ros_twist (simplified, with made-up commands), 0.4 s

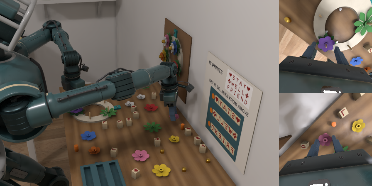R 646 -124 44, 14 -11 -98, -61 -79 0, 41. L 292 128 56, 0 0 -100, 35 -94 0, 62. Base. Camera 28 -1060 753, 39 79 -48, 90 -43 1

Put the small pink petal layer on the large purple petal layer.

right_twist: {linear: {x: -0.158, y: 0.110, z: 0.067}, angular: {x: 0.01, y: 0.00, z: 0.21}}
right_gripper: {position: 0.038}
left_twist: {linear: {x: 0.037, y: 0.186, z: 0.042}, angular: {x: 0.00, y: 0.01, z: -0.03}}
left_gripper: {position: 0.022}
cmd_vel: {linear: {x: 0.000, y: 0.000}, angular: {z: 0.000}}
